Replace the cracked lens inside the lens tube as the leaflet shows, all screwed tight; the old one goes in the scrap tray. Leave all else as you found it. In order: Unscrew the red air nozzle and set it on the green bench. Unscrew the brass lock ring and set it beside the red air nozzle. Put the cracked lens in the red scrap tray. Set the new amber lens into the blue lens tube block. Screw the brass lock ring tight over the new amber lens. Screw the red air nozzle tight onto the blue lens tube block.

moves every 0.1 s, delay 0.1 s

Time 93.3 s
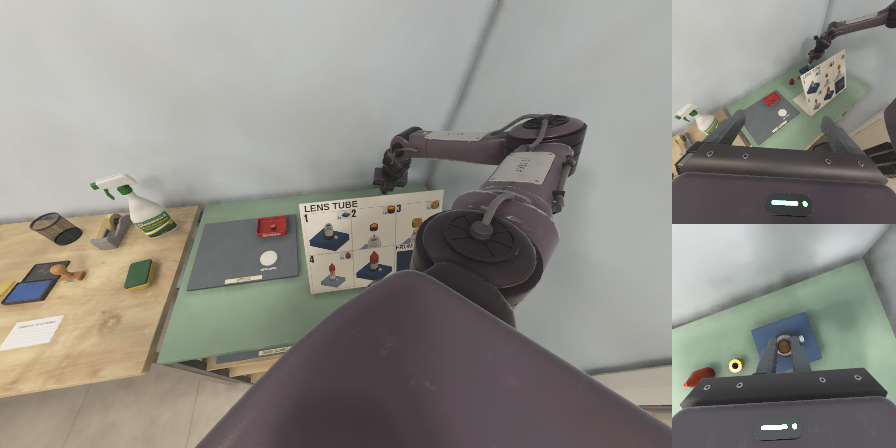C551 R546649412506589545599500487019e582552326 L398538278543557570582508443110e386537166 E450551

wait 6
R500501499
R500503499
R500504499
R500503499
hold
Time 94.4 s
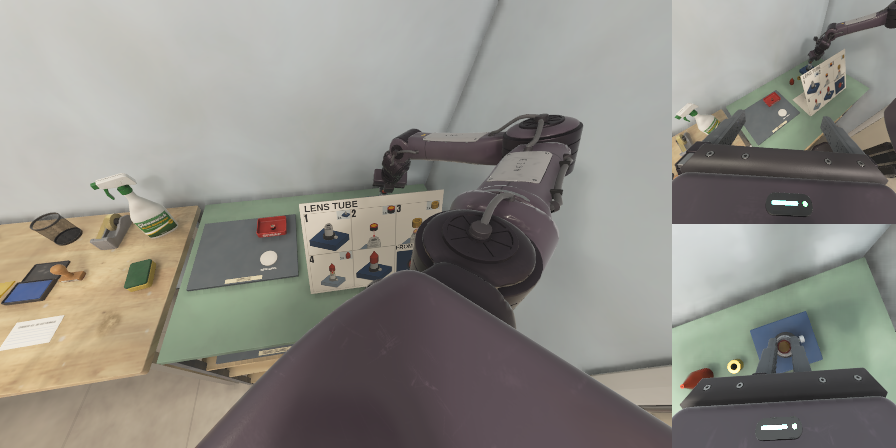C551 R546651412506589545599500487019e582553327 L398538278543557570582508443110e386537166 E450551

hold
hold
R500499499500500500521
hold
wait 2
R501499498
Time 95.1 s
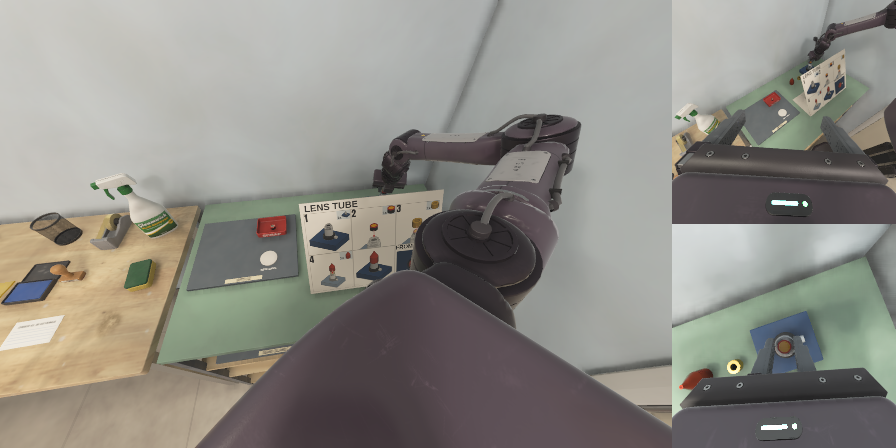C551 R546651412506589545599500487034e581553327 L398538278543557570582508443110e386537166 E450551

hold
R500492498500502501500
R500481499501505503500
R491477497498512506500
R476481492491520510500
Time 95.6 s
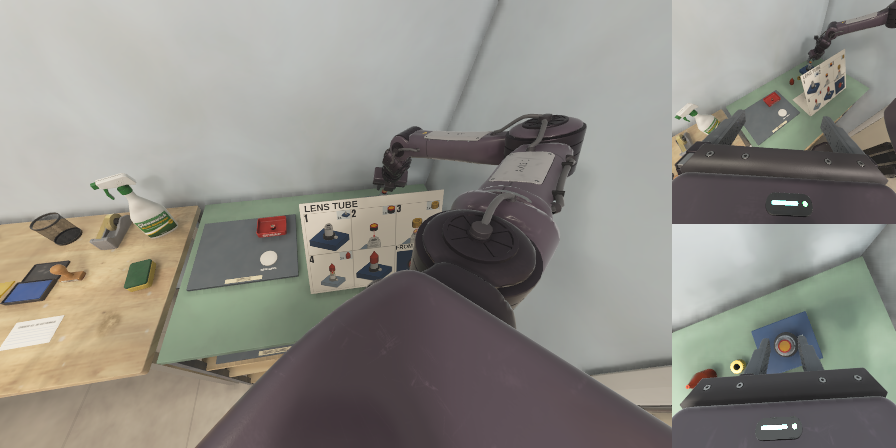C551 R547648412505589545599502484040e583552326 L398538278543557570582507443110e387537166 E450551

R464488490486524511500
R458495490483523510500
R457500490483523508500e456500530
R459504488483523506500e451499528
R464514488485523504500
